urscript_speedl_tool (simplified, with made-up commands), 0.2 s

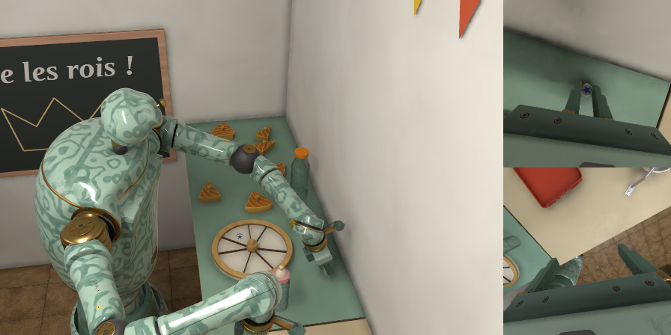R 18 1042 680, 0 100 0, -15 0 -99, 110. L 244 1267 1136, 37 93 9, 23 0 -97, 21. Base. Camera 1293, 0 61 79, 100 -1 0

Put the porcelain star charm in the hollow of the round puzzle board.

right: speedl(in_tool([0.000, 0.000, 0.000, 0.00, 0.00, 0.00]), a=5)
right: rq_move(0)
left: speedl(in_tool([0.034, -0.002, -0.087, 0.02, -0.01, -0.02]), a=5)
left: rq_move(255)
set_base([0.000, 0.000, 0.00])
